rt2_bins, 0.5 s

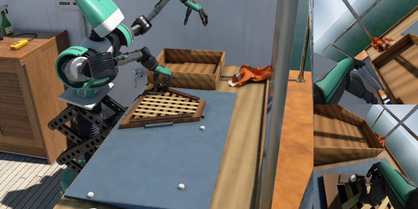R 408 22 909, 0 1 -100, 76 64 0, 17, tips 17 24 107, 17 70 108, 7 44 74, -10 40 66, -21 39 60. L 462 473 1101, 0 0 -100, -100 0 0, 96, tips 15 12 123, 21 -106 124, 4 -106 125, -12 -107 122, -28 -104 102. Base. Camera 923 -1483 1677, -31 82 -48, 95 32 -6

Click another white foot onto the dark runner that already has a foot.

0 192 60 127 129 129 57 207 128 128 128 128 128 128 128 128 128 128 128 128 128 128 128 128 128 128 128 128 128 0 128 128 128 128 128 128 128 128 128 128 128 128 128 128 128 128 128 128
